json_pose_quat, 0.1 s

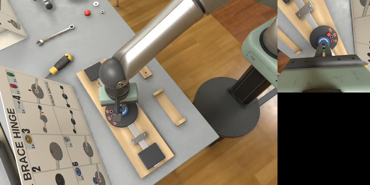R 677 -124 72, 0 0 -100, 90 -44 0, 8. Camera 790 146 791, -24 -35 -90, -83 56 1
{"arm": {"position": [0.677, -0.124, 0.072], "rotation": [0.002, 0.849, 0.528, -0.002], "gripper": 0.008}}

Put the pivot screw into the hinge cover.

{"arm": {"position": [0.677, -0.124, 0.067], "rotation": [-0.005, 0.849, 0.528, -0.001], "gripper": 0.000}}
